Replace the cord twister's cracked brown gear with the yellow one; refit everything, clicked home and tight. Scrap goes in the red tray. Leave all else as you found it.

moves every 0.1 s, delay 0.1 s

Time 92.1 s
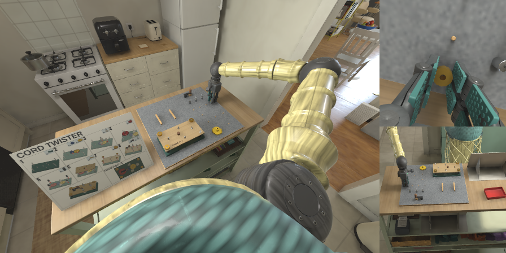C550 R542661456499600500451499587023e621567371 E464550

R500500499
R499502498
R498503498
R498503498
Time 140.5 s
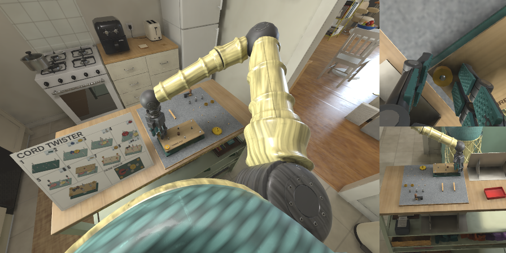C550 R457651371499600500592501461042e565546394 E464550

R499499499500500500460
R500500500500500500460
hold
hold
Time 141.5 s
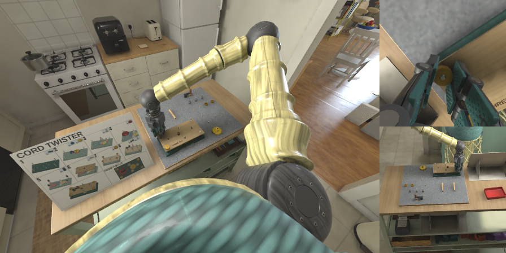C550 R457651371499600500596501473023e566546394 E464550

R499500500500449500500
R499500500500449500500e500501500
R499500500500449500500
R499500500500449500500e502502501
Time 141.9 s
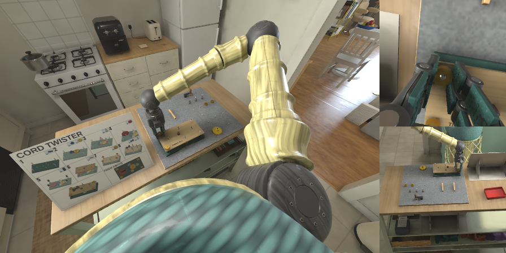C550 R457650371499600500588501548023e566545394 E464550

R499500500500449500500
R499500500500449500500e502502501
R499500500500450500500
R499500500500450500500e500501500
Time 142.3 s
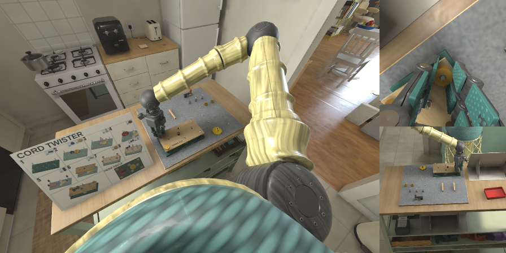C550 R457651371499600500529500596023e566546394 E464550

R499500499500449500500
R499500499500449500500e500500500
R499500499500450500500e502503501
R499500500499450500500
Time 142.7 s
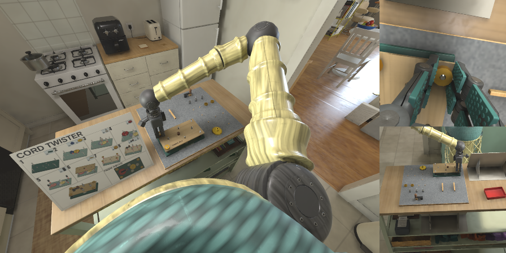C550 R457650371499600500454500589023e566546394 E464550

R499500500499449500500e500501500
R499500499500449500500
R499500499500449500500e499500500
R499500499500449500500e501502501
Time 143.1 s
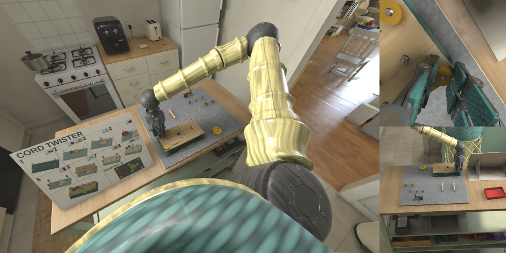C550 R457650371499600500405500531023e566546394 E464550

R499500499500449500500
R500500500500449500500e500501500
R499500500500450500500
R499500500500450500500e500501500
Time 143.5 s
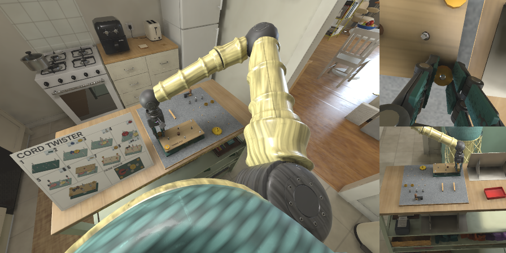C550 R457651371500600500411500455023e566547394 E464550

R499500500500449500500
R499500500500450500500e500501500
R499500500500467500500
R499500500500488500513
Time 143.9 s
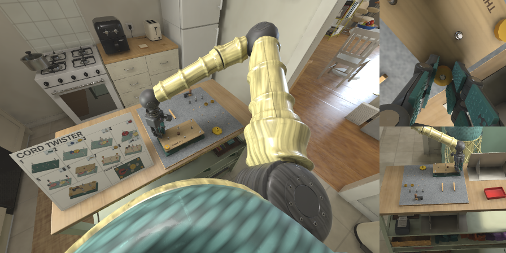C550 R457650371499600500467500406023e566546394 E464550

hold
R500500499500500500500
hold
R500500500500501500500
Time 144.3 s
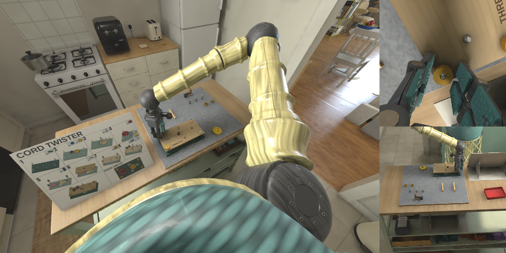C550 R457650371499600500477500403036e566546394 E464550

R500500500500517500500e500501500
R500500499500537500500e500501500
R500500499500547500500e499500500
R500499500500549500500e500501500
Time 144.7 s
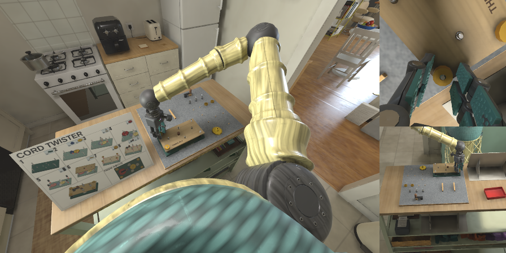C550 R457650371499600500452500412036e566547394 E464550

R499499500500550500500
R500500499500550500500e500500500
R500500499500549500500
R500500500500549500500e500501500
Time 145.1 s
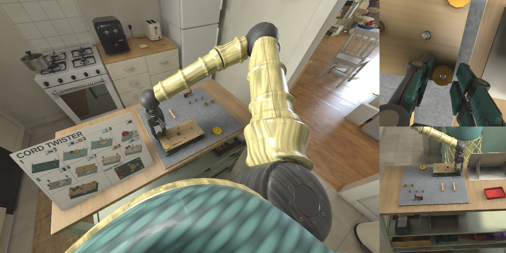C550 R457650371499600500405499470036e566547394 E464550

R499500500500549500500
R499500500500550500500e500500500
R500499499500550500500e501502500
R500499499500549500500
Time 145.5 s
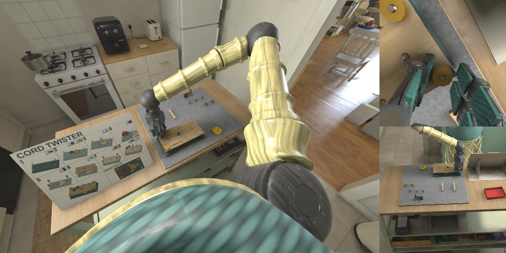C550 R457651371499600500410499544036e566546394 E464550

R500500500500549500500e500500500
R499500500500550499500
R499500500500550499500e498499500
R500500499500549500500
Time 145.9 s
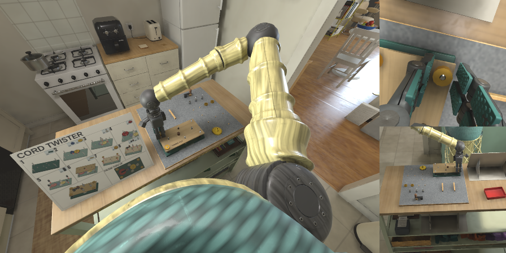C550 R457651371499600499465500594036e566546394 E464550

R500499499500549500500e502501500
R500499500500550500500
R500500500500550500500e501501500
R499500499500549500500
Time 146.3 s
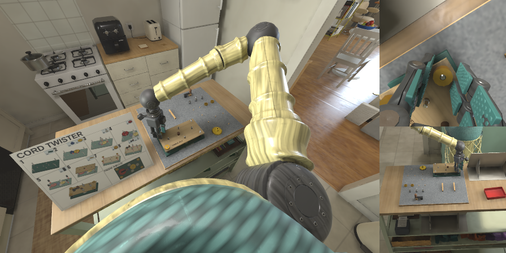C550 R457650371499600499539501592036e566546394 E464550

R500500499500549500500e500501500
R500499500500550500500
R500500500500550499500e499500500
R499500500500549499500
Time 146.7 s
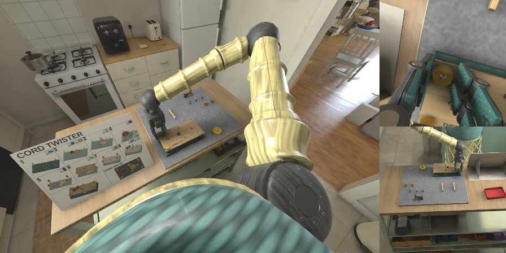C550 R457651371499600500592502540036e566546394 E464550

R499500499500549500500e500500500
R500499499501549500500
R501500499500549500500e500500500
R499500500500543500500
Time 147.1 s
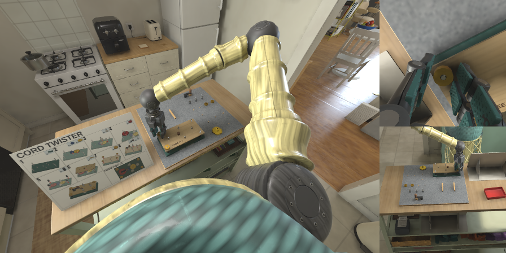C550 R457650371499600500594501466036e565545394 E464550

R500500500500525500500e500502500
hold
hold
hold
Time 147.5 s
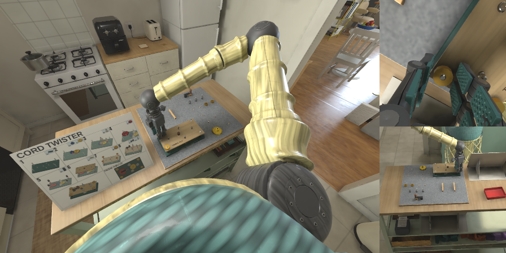C550 R457650371499600500573501432036e566545394 E464550

R499500500500500500464
hold
hold
hold
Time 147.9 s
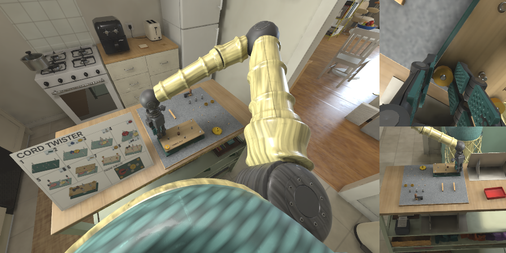C550 R457650371499600500573501432024e566545394 E464550

R499500500500494500500
R500500500500475500500
R500499500500458500500e501501500
R500499500500451500500
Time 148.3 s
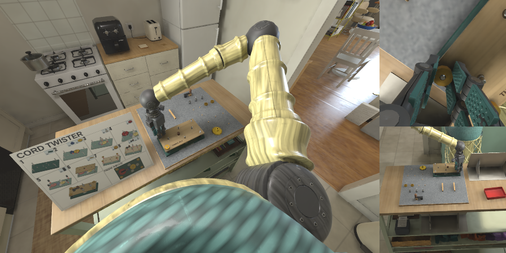C550 R457650371499600500583501445023e565545394 E464550

R499499500500450500500e499501500
R499500500500450500500
R499500500500451500500e502502501
R499500500500451500500
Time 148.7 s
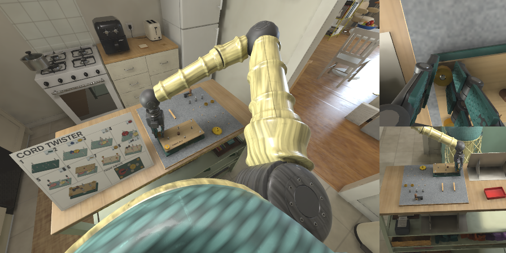C550 R457650371499600500598501517023e565545394 E464550

R499500500500450500500e500500500
R499499499500450500500e501502500
R499500499500451500500
R499500499500451500500e502501501
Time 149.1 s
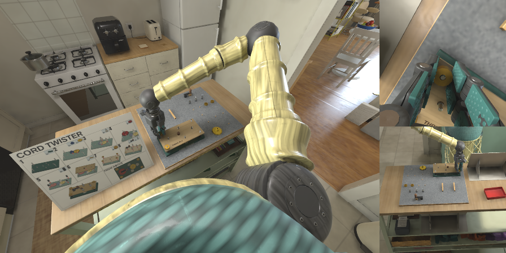C550 R457650371499600500560500580023e566546394 E464550

R499500499500450500500
R499500500499450500500e500500500
R499500499499450500500e500501500
R499500499500450500500e502503501
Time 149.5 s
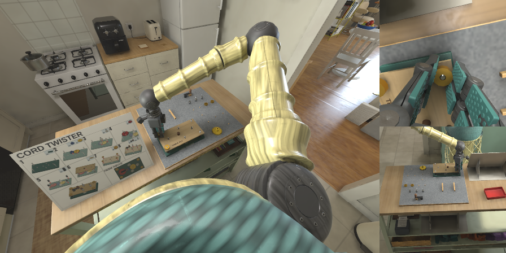C550 R457650371499600500489500599023e565546394 E464550

R499500499500451500500
R500500499500451500500e500500500
R499500499500450500500
R499500499500450500500e500501500
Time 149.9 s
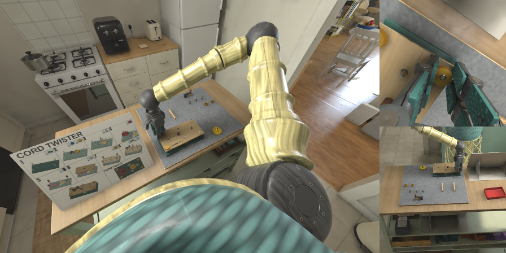C550 R457650371500600500423500564023e566546394 E464550

R499500499499450500500e503503501
R500500499499451500500
R500500499500451500500e500500500
R499500499500450500500e502503501
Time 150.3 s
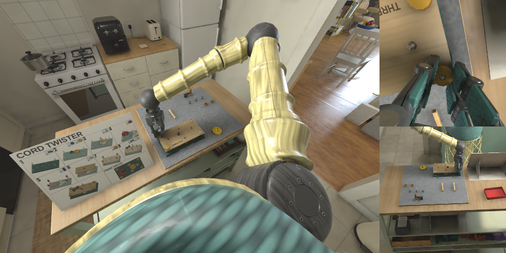C550 R457650371500600500400499494023e566546394 E464550

R499500499500450500500
R499500499500450500500e500500500
R500500499500451500500
R500500500500451500500e501502500
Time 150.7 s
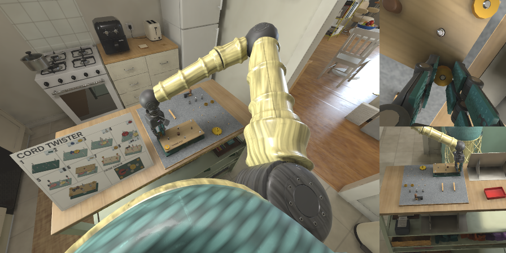C550 R457650371499600500432500427023e566547394 E464550

R500500500500464500500
R499500500500484500513
hold
hold
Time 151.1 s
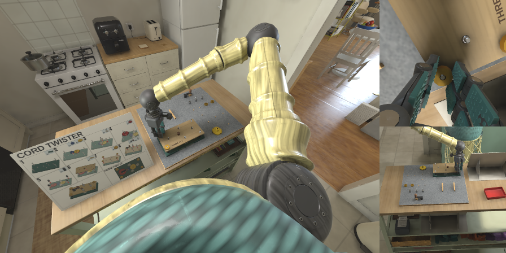C550 R457650371499600501477500403023e566547394 E464550

R500500499500500500500
hold
R500499499500513500500
R500499500500534500500e501501500
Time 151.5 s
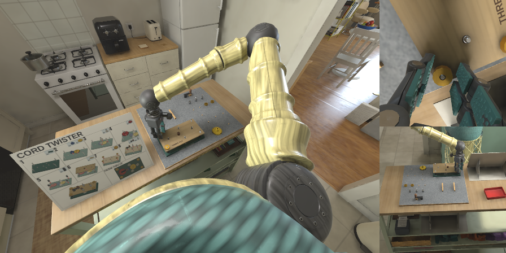C550 R457650371499600501478500403036e566547394 E464550

R500500500500546500500
R500500500500549500500e500501500
R499500499500550500500
R499500499500550500500e499500500
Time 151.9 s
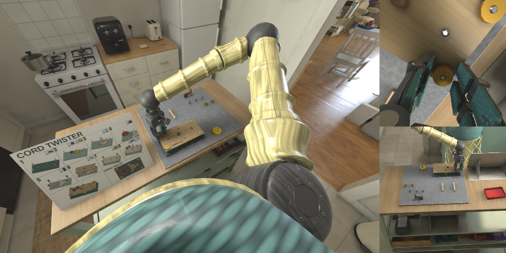C550 R457650371499600500425500434036e566547394 E464550

R500499500500549500500
R500499500500549500500e501501500
R500500500500549500500
R500500500500549500500e500501500
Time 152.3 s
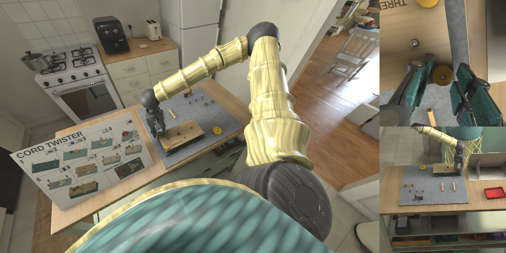C550 R457650371499600500400499503036e566546394 E464550

R499500499500550500500
R499500499500550500500e499500500
R500499499500549500500e501502500
R500499500500549500500
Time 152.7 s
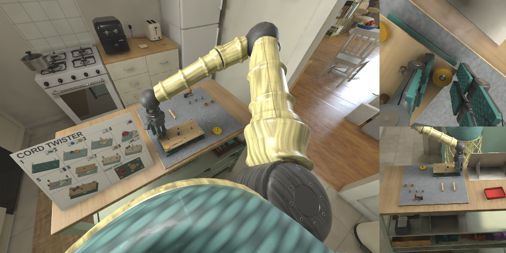C550 R457650371499600500430500571036e566546394 E464550

R500500500500549499500e499499500
R499500499500550499500
R499500499500550500500e500500500
R500499500500549500500
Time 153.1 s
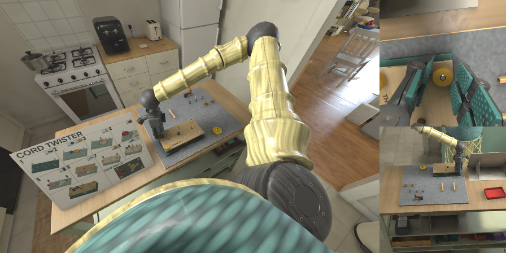C550 R457650371499600500498500600036e566545394 E464550

R501500500500549500500e501501500
R500500500500549500500
R499500499500549500500e500501500
R499499499500550500500
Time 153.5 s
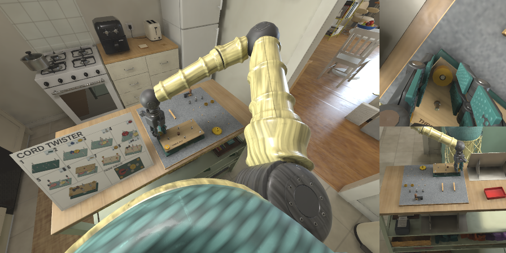C550 R457650371499600499567501574036e566546394 E464550

R500500499500550500500e500500500
R500499500500549500500e500501500
R500500500500549500500
R499500500500550500500e499499500
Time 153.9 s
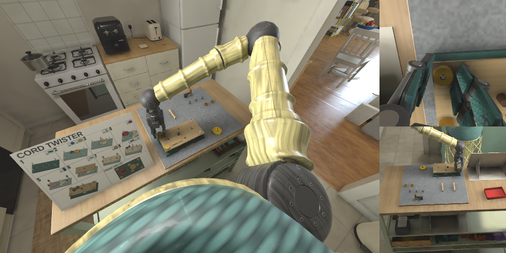C550 R457650371499600500600501508036e566546394 E464550

R500500499500550499500e498500500
R500500499500546499500e501501501
R500499500500528500500
R500500500500510500500
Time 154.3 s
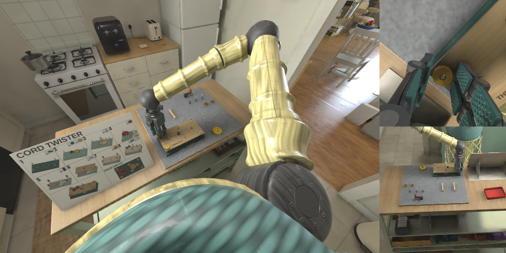C550 R457650371499600500579501438036e566545394 E464550

hold
hold
R499499499500499500464
hold
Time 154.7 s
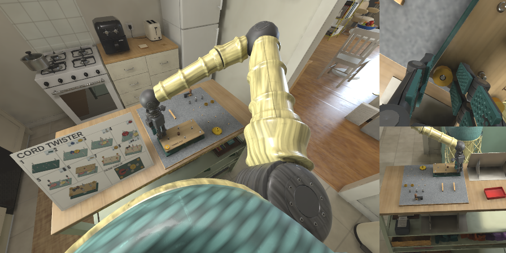C550 R457651371499600500573500432036e566546394 E464550

hold
R500500500
R500500500500497500500
R500500500500479500500
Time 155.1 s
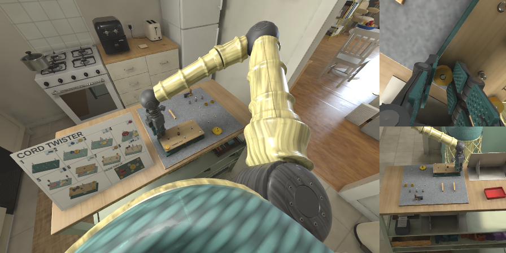C550 R457650371499600500574500432025e566545394 E464550

R500500500500460500500e501501500
R500500500500452500500
R500500500500451501500e503503500
R499500500500450501500
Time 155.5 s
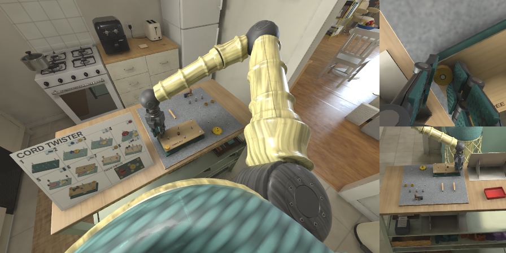C550 R457650371499600500599501485025e565545394 E464550

R499500500500450500500e502501501
R499500500500451500500
R499500500500451500500e501501500
R499500500500451500500
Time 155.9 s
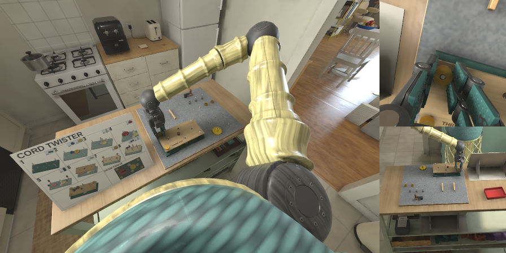C550 R457650371499600500582501557025e566546394 E464550

R499500500500450500500e500501500
R499500500500450500500
R499500500499450501500e501503500
R499500500499451500500e502504501
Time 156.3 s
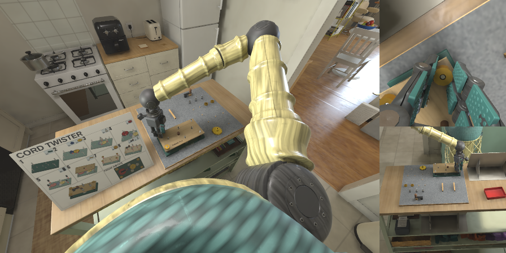C550 R457650371499600500520500598025e566545394 E464550

R499500499500451500500
R499500499500451500500e502501501
R499500499499450500500
R499500499499450500500e500501500
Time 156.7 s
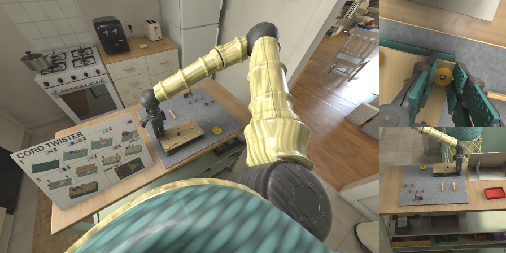C550 R457650371500600500448500585025e566546394 E464550

R499500499500450500500
R499500499499450500500e500502500
R499500499499451500500
R499500499500451500500e501503501
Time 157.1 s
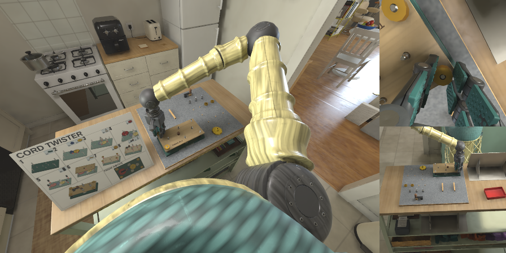C550 R457650371500600500403500525025e566546394 E464550

R500500499500451500500
R500500499499451500500e501502500
R500500499500450500500
R500500499500450500500e500501500
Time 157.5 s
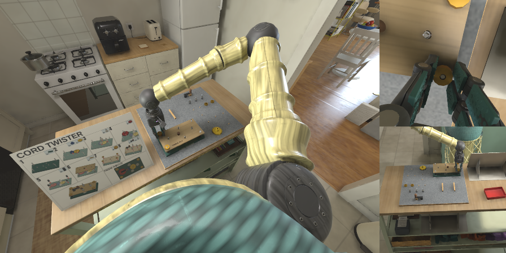C550 R457650371500600500412500452025e566546394 E464550

R500500499500450500500e502504501
R500500499500451500500
R500500499500460500500
R500500499500480500500e502502500
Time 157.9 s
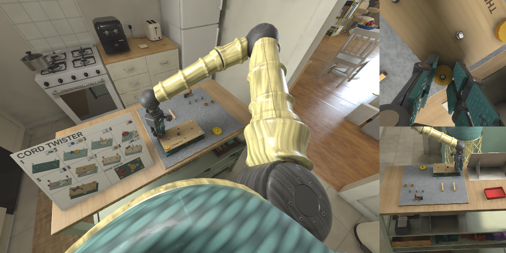C550 R457650371499600501467500405025e566547394 E464550

R500500499500495500511
hold
hold
hold
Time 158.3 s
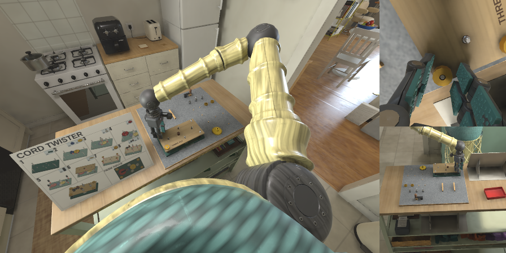C550 R457650370499600501478500403036e566547394 E464550

R500499500500509499500
R500499500500529500500
R499500500500544500500e500500500
R500500500500549500500
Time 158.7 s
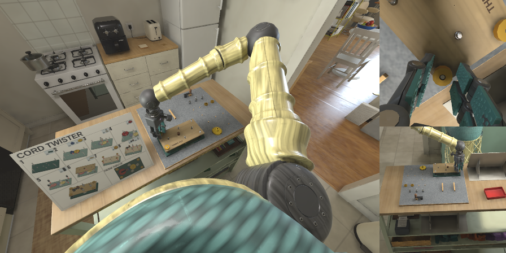C550 R457650371499600500450500413036e566546394 E464550

R500500500500550500500e500501500
R499499499500550500500
R500500499500549500500e500500500
R500500500500549500500e500501500
